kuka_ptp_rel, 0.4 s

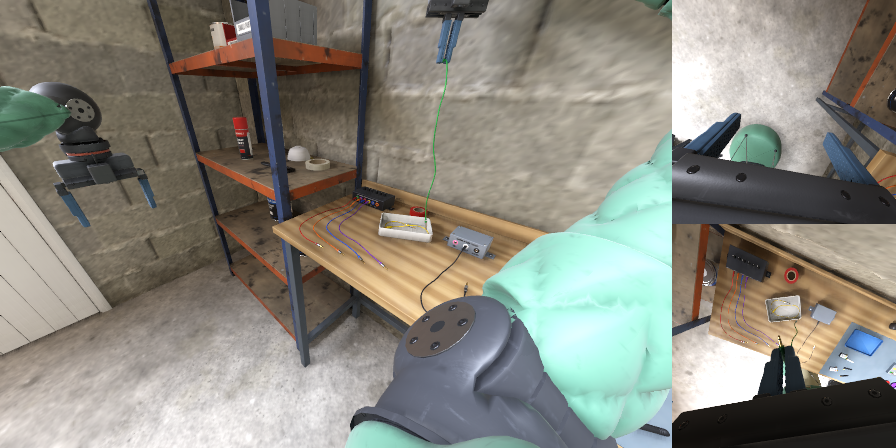R joints 39 132 -15 96 130 -112 54, 327 -727 467, 3 4 -100, -86 -50 -4, 5. L joints 106 14 -89 83 105 -97 70, 793 -120 158, 0 0 -100, 0 -100 0, 110. Torso joints 456. Camera 116 -76 391, 55 -67 -50, -77 -63 0

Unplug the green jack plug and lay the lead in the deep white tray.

R: PTP_REL {A1 -7.04, A2 1.31, A3 -1.01, A4 -6.77, A5 -1.16, A6 1.51, A7 -9.42}
R: GRIP(0.0)
L: PTP_REL {A1 0.06, A2 0.06, A3 0.03, A4 0.07, A5 0.03, A6 -0.03, A7 0.04}
